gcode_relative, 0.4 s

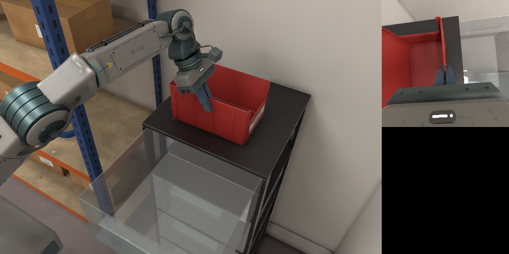R 389 621 315, 43 3 -90, 0 -100 -4, 3. Camera 682 24 876, -36 62 -69, 86 51 1

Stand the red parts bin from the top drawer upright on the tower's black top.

G91 G1 X0.4 Y-0.1 Z-2.6 A0.0 B0.0 C0.0 S0.0
